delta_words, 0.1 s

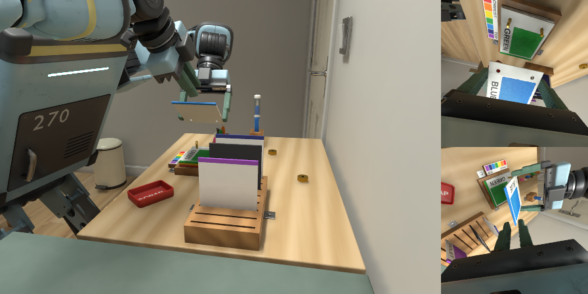R -60 93 654, 37 76 54, 16 -62 77, 17. L -48 181 761, -12 80 -59, 98 0 -20, 103. Base. Camera 320, -1 33 94, 100 2 0

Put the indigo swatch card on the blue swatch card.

R right 20 down 15 near 8 tipnear 9 tipleft 2 L right 1 down 16 away 4 tipaway 9 tipright 2 close 10 B500500500
